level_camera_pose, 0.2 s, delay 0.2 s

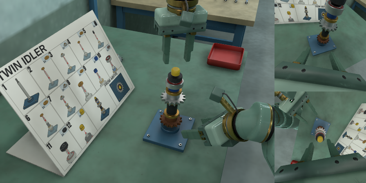R 99 360 629, 0 100 0, -98 0 -22, 44. L 155 519 544, -48 63 61, 79 0 62, 64. Base. Camera 610, 0 60 80, 100 0 0
R525590407500600500402500478044 L539630386452563561579500562064 B500500500

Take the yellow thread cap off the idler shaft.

R525590407500600500403500478044 L538630391453565560579500561064
